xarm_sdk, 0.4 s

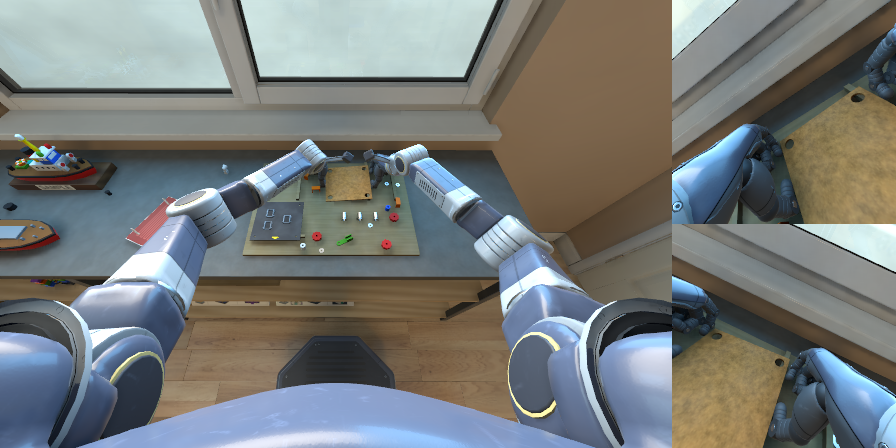R 688 -125 12, 1 28 -96, 100 0 1, 20, tips 16 23 107, 17 71 107, 6 44 74, -10 40 66, -22 39 60. L 699 44 3, 2 -7 -100, -100 -5 -1, 20, tips 16 -22 106, 17 -72 107, 6 -43 74, -10 -40 66, -21 -39 60. Base. Head 0 57. Camera 104 0 631, 54 0 -84, 0 -100 0
right.set_servo_cartesian([688.2, -125.0, 12.3, 179.2, -16.0, 90.2])
right.set_gripper_position(176)
right.move_thumb(16.3, 22.7, 106.8)
right.move_index(16.7, 71.3, 107.2)
right.move_middle(6.2, 43.7, 74.2)
right.move_ring(-10.0, 40.2, 66.3)
right.move_little(-21.6, 39.3, 60.0)
left.set_servo_cartesian([699.3, 43.7, 3.4, -179.3, -4.2, -87.4])
left.set_gripper_position(178)
left.move_thumb(15.6, -22.4, 105.9)
left.move_index(16.9, -71.5, 107.4)
left.move_middle(6.1, -43.4, 74.2)
left.move_ring(-9.7, -40.2, 66.3)
left.move_little(-21.4, -39.1, 59.7)
base.move(0.0, 0.0, 0.0)
head.move(0.0, 57.3)

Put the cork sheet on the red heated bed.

right.set_servo_cartesian([688.3, -121.5, 22.5, 179.3, -23.3, 90.2])
right.set_gripper_position(180)
right.move_thumb(16.8, 22.6, 106.8)
right.move_index(16.3, 71.4, 107.2)
right.move_middle(6.2, 43.7, 73.5)
right.move_little(-21.4, 39.3, 60.1)
left.set_servo_cartesian([698.6, 38.2, 16.2, -179.6, -16.4, -87.4])
left.set_gripper_position(182)
left.move_thumb(17.6, -22.4, 106.9)
left.move_index(16.4, -71.4, 108.1)
left.move_middle(6.1, -43.2, 74.7)
left.move_ring(-9.8, -40.5, 66.7)
left.move_little(-21.1, -38.4, 58.9)
base.move(0.0, 0.1, 0.0)
